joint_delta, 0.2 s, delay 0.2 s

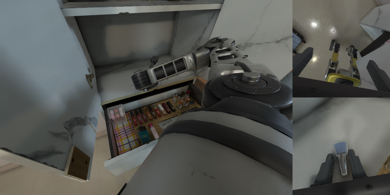R joints 76 77 -97 131 -157 111 -59, 371 -454 991, 32 -80 -50, -93 -37 0, 30. L joints 138 36 -101 89 -50 108 -119, 385 165 1270, 0 -2 -100, 9 -100 2, 110. Torso joints 438. Base. Head -50 45. Camera 92 -62 1314, 45 -54 -71, -77 -64 0

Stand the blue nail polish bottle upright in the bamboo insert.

R496501497501493494501480 B500500500 E501500
